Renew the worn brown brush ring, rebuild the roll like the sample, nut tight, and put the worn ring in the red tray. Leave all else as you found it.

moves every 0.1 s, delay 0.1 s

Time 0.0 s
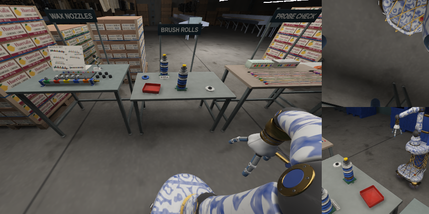C542 R602627306500600500400500508142t500418647i571541647m429541647e547537253 E505542

hold
E490504
E466513
E438523
E422529
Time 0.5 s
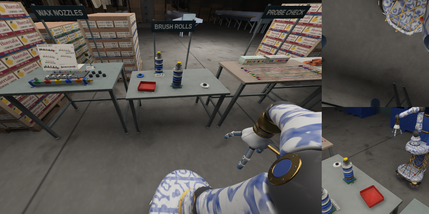C545 R589626321500600500400500492142t500418647i571541647m429541647e543536260 E495546

E428527
E453518
hold
hold
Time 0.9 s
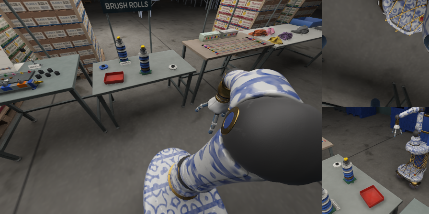C549 R570624337500600500404500472142t500418647i571541647m429541647e537534268 E484550

hold
hold
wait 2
R496496509500505500500t500503500i497499500m503498500
R491491519500511500500t500509500i493496500m507496500
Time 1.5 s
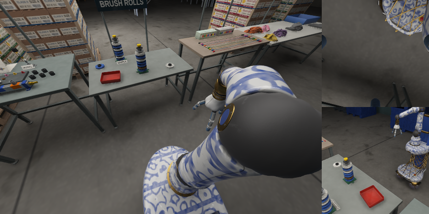C550 R568624338500600500404500473142t500418647i571541647m429541647e536534269 E483550

R487489527500515500500t500512500i490494500m510494500
R486487531500517500500t500510500i491494500m509495500
R484486531500517500500t500507500i491495500m509495500
R483486531501518500500t500505500i491495500m509495500
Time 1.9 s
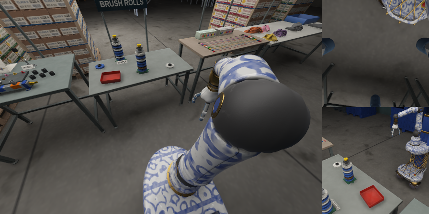C550 R563619350500600499400500496121t500432647i559534647m441534647e536534278 E483550

R482486530501518501500t500505500i491495500m509495500
R481486530500518501500t500506500i491495500m509495500
R480486529500518500500t500507500i497498500m503498500
R479486528501518500500t500508500i497498500m503498500
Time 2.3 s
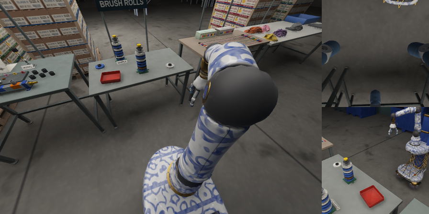C550 R555612363500600499403500523099t500439647i549528647m451528647e534535287 E483550

R477486526501517500500t500508500i497498500m503498500
R475486525500518501500i487492499m513492499
R473487524500518501500t500498500i499500500m501500500
R473487522501518500500t500501500i501501500m499501500
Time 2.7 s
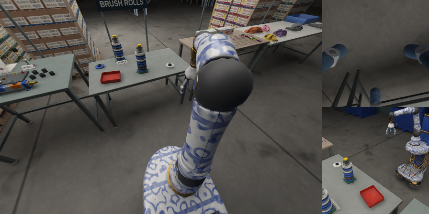C550 R544606375500600499413500549082t500447647i541524647m459524647e532537296 E483550

R471487520501518500500
R470487519500517500500
R470487518500517501500
R469488516500518501500
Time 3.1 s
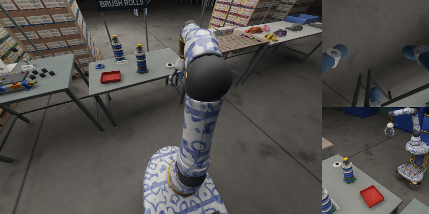C550 R531600384501600499429501571087t500448647i544526647m456526647e528540304 E483550

R469488515500518500500
R468488515501518500500
R468488514501518501500
R469488513500517501500
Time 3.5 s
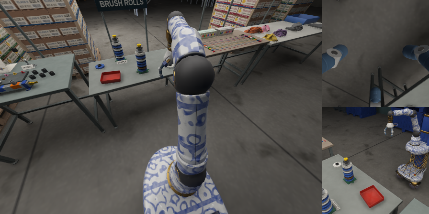C550 R517595391500600500452500588087t500448647i545526647m455526647e522544311 E483550

R472489512500515500500
R478492509500511500500
R488496504500506501500
hold
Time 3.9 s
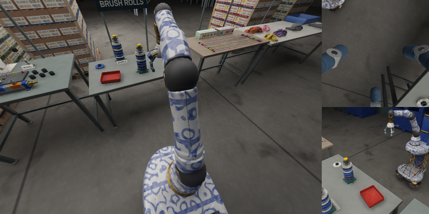C550 R506591395500600500470500596087t500448647i545526647m455526647e518549317 E483550

hold
hold
hold
hold
B503500500
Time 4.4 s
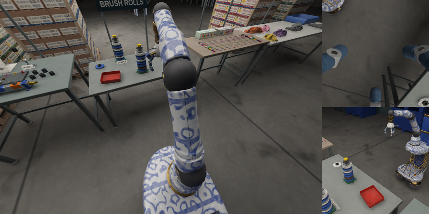C550 R506591395500600500471500596087t500448647i545526647m455526647e518548317 E483550

B506500501
R500500501 B510499501
B513499501
B516499502
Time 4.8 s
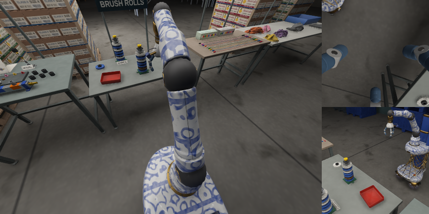C550 R506590395500600500471500596087t500448647i545526647m455526647e518548317 E483550

B518499502
B521498502
B524498502
B527498503
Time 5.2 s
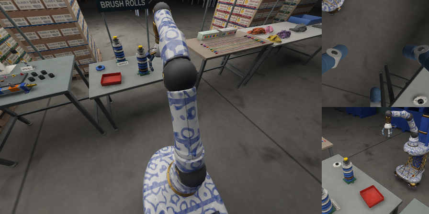C550 R506590395500600500471500596087t500448647i545526647m455526647e518548317 E483550

B530498503
B532498504
B534498504
B536498504
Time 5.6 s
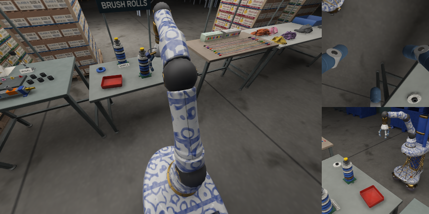C550 R506590395500600500471500596087t500448647i545526647m455526647e518548316 E483550

B539497504
B541497504
B543497504
B544497504
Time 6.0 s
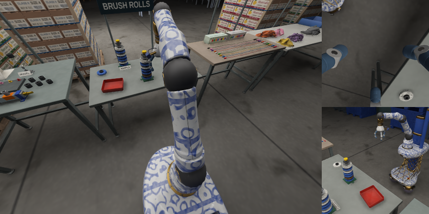C550 R506590395500600500471500596087t500448647i545526647m455526647e518548317 E483550

B544497505
B545497505
B546497505
B548497505
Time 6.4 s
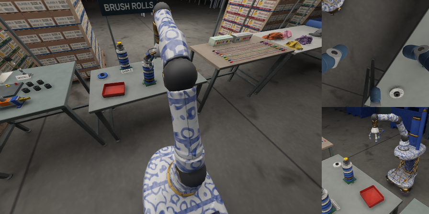C550 R506590395500600500471500596087t500448647i545526647m455526647e519548315 E483550

B548497505
B548497505
B548497505
B549497505
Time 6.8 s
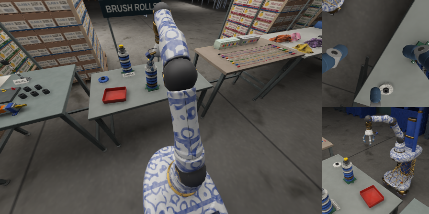C550 R506590395500600500471500596087t500448647i545526647m455526647e518548318 E483550

B548497505
B547497505
B546497505
B546497505
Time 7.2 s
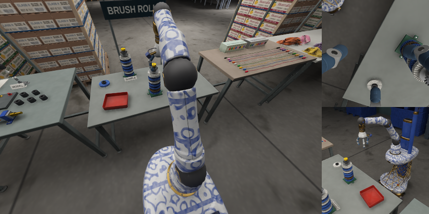C550 R506590395500600500471500596087t500448647i545526647m455526647e519548315 E483550

B545497504
B542497504
B540497504
B539497504
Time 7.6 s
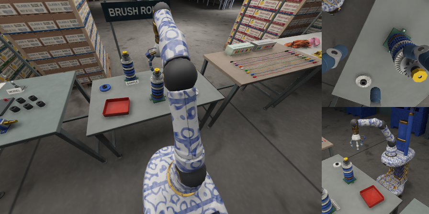C550 R506590395500600500471500596087t500448647i545526647m455526647e518548315 E483550

B537497504
B535498504
B533498504
B531498503
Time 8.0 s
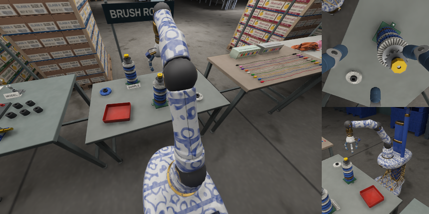C550 R506590395500600500471500596087t500448647i545526647m455526647e518548318 E483550

B529498503
B526498503
B522498502
B519499502
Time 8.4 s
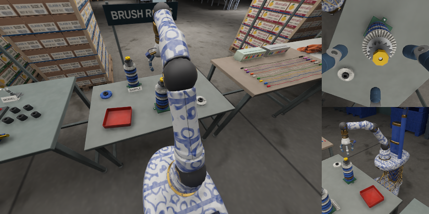C550 R506591395500600500471500596087t500448647i545526647m455526647e518548317 E483550

B517499502
B514499501
B511499501
B507500501
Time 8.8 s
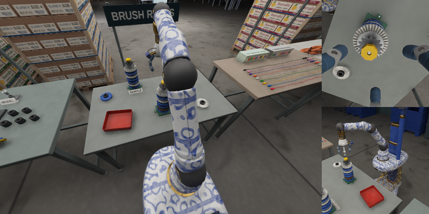C550 R506591395500600500471500596087t500448647i545526647m455526647e518548317 E483550

B504500501
hold
hold
hold
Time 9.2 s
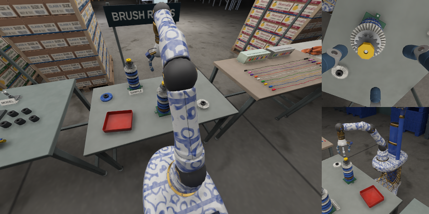C550 R506590395500600500471500596087t500448647i545526647m455526647e518548318 E483550

hold
R500500500500520500500i499499500m501499500
R500500500500539500500t500506500i494497500m506497500
R500500500500545500500t500511500i490494500m510494500
R500500500500546500500t500512500i490494500m510494500
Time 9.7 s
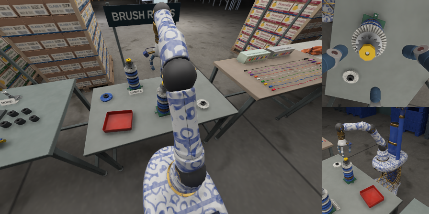C550 R506591395500600500509500600080t500451647i542524647m459524647e517549317 E483550

R500499500500546500500t500512500i490494500m510494500
R500499500500546500500t500505499i494497499m506497499
R500500500500546500500t500515496i481489494m519489494
R500500500500545500500t500502499i498499499m502499499
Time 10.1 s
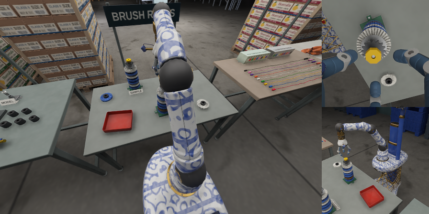C550 R506590395500600500571500570055t500464647i530518646m470518646e514549317 E483550

R500500500500546500500t500512497i488493496m512493496
R500500500500545500500t500496502i506503503m494504503
R500500500500546500500
R501501499500544500500
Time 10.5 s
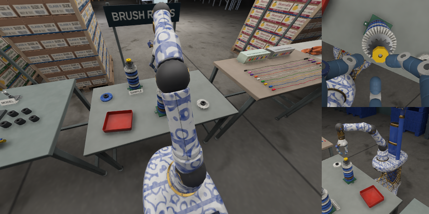C550 R506590395500600500600500507040t500470646i524514645m476514645e512550317 E483550

R504508499500535500500
R507516498500524500500
R510525497500519500500m499500500
R512530497500518500500
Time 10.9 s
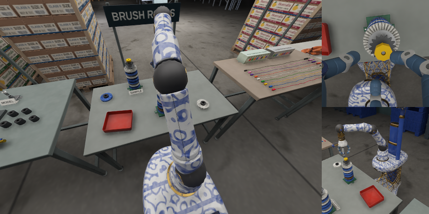C550 R508596395500600500592500460050t500466647i528516647m472517647e511548314 E483550

R510529497500519500500
R507525498500519500500
R503520499500518499500
R501517500500517499500e492502499
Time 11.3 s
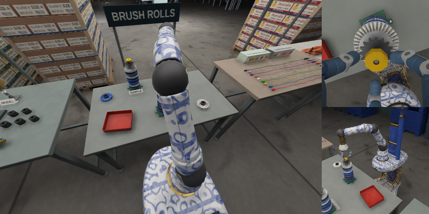C550 R512608393500600499576500435050t500466647i528516647m471517647e510547312 E483550

R499510500501510500500e493502499
R500502500501503500500e498500499
hold
hold
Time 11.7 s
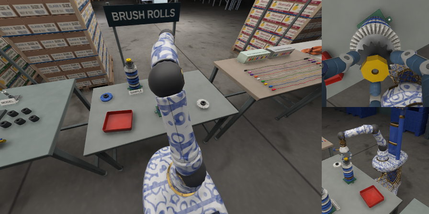C550 R512611394500600500567500426050t500466647i528516647m471517647e509548312 E483550

R499499500500497500500t500503500i497498500m503498500
R499499499500495500500t500509500i492495500m508495500
R499499499500496500500t500512500i489494500m511494500
R500499500i492496500
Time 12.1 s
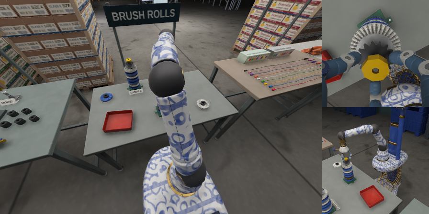C550 R511611393500600500570500429039t500472647i524514647m476514647e509547312 E483550

Rt500506497i489494495m509495496
R500500500500496500500t500514492i479487487m519489488
R500500500500477500500t500520488i472483481m526485482
R499499500500457500500t500520490m525486484
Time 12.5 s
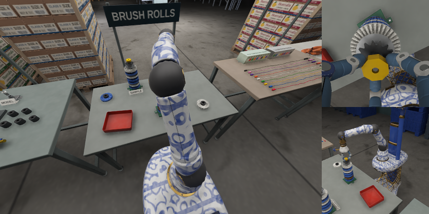C550 R512611393500600500576500435032t500476646i521513647m479511646e510547312 E483550

R499498499500447500500t500523488i473480481m531487481
R499498498500444500500t500525487i474477479m537488477
R499498498500445500500t500528484i471475476m540487473
R500498498500445500500i469477475
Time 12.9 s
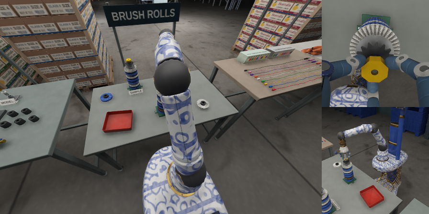C550 R511612394500600500598500518031t500477645i520512646m479511646e514546312 E483550

R500498499500445500500t500527485i467479475m536483474
R500498499500445500500m535482475
R500498500500446500500
R500498500500445500500
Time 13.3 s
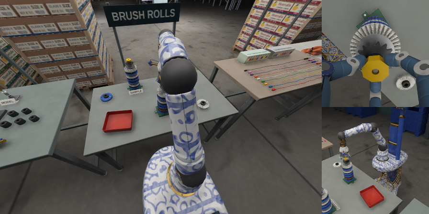C550 R511612393500600500553500585031t500477645i521511646m479512645e517545312 E483550

R500498500500445500500
R500498500500446500500
R500498500500446500500
R500498500500446500500
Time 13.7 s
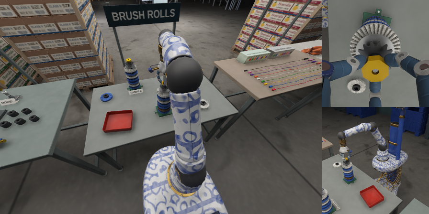C550 R511612393500600500483500598031t500477645i521511646m479512645e520545312 E483550

R500498500500445500500i465481475
R500498500500445500500
R500497500500446500500
R500497500500446500500
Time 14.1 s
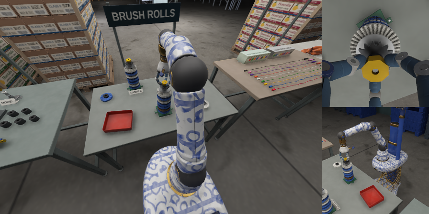C550 R511612393500600500415500553031t500477645i521511646m479511645e524545313 E483550

R499498500501446500500
R499498500501446500500
R499497500500445499500
R499497500500445500500
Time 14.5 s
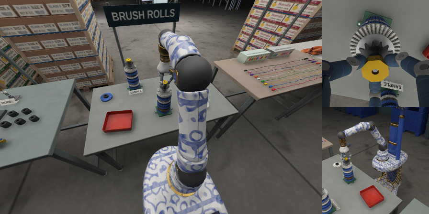C550 R511612393500600500404500474031t500477645i521511646m479511645e526545313 E483550

R499498500500445500500
R499498500501446500500
R499497500501446500500e502499499
R499497500500449500500
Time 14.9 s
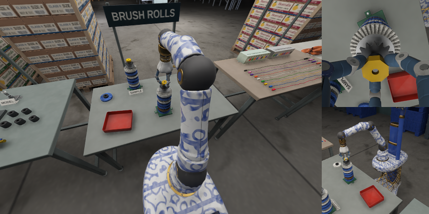C550 R512611393500600500454500411031t500477645i521511646m479512645e528545314 E483550

R499498500500468500500
hold
R499497499501498500500
hold
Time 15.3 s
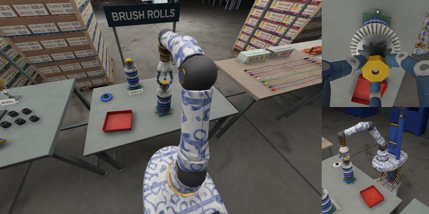C550 R512612393500600500492500400031t500477645i521511646m479512645e529545314 E483550

hold
R500500499500500500500
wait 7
Rt500525486i466482476m534483476
R499498500500503500500t500513494i482491491m518491491
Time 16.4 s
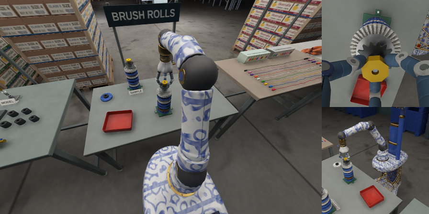C550 R512612393501600500492500400031t500477645i521511646m479511645e529545314 E483550

R499497500500506501500t500499500i500500501m501500500
R499497499500505501500i500501500m499500500
R500498499500506500500t500499500i500501500m498500500
R500499500500523500500t500499500i500501499m498500500
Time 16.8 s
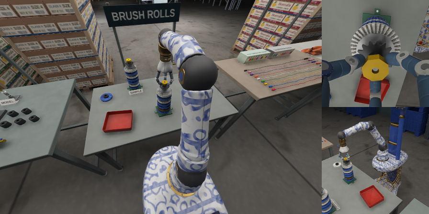C550 R511611393500600500486500401036t500474646i524512647m478513646e529545314 E483550

R500500500500543500500t500498500i501501499m497501500
R500500500500553500500t500495500i504503500m495503500
R500500500500555500500t500493500
R500500500500554500500t500495501
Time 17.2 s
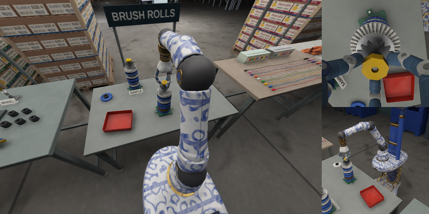C550 R511611393500600500429500430043t500470646i526514646m474514646e526545313 E483550

R500500500500555500500t500499501
R500500500500555500500i501501500
R500500500500555501500
R500500500500554501500
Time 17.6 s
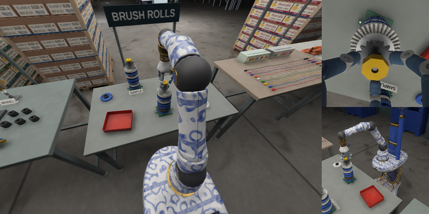C550 R511611393500600500400500505048t500468647i528516646m472516646e524545313 E483550

R500499500499554500500
R500499500499554500500
R500500500500554500500
R500500500500555500500
